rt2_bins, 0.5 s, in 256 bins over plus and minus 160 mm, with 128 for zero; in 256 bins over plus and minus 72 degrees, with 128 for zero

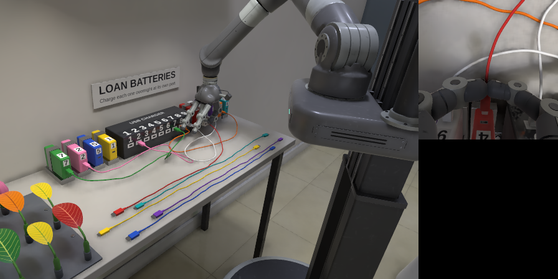R 451 -368 50, -5 3 -100, 45 89 1, 0, tips 0 -13 159, 30 126 155, 0 7 161, -30 126 156. Base. Camera 224 848 608, 16 -88 -46, -97 -22 8

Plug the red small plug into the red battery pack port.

0 134 124 127 122 131 128 254 128 128 128 128 128 128 128 128 128 128 129 127 128 128 128
